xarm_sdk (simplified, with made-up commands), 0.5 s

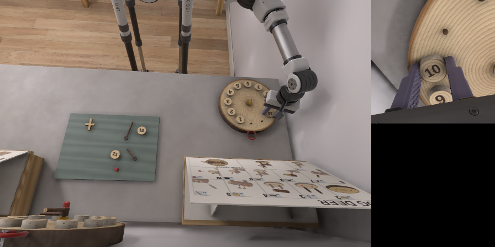R 631 472 822, 0 -1 -100, -34 -94 0, 33. Base. Camera 970 70 1558, -38 7 -92, 5 100 5
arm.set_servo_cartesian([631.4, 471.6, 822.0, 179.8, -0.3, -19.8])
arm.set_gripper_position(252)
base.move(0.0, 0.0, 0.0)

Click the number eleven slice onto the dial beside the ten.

arm.set_servo_cartesian([631.3, 471.7, 824.0, 179.4, -0.4, -19.6])
arm.set_gripper_position(367)
base.move(-0.1, 0.0, 0.0)
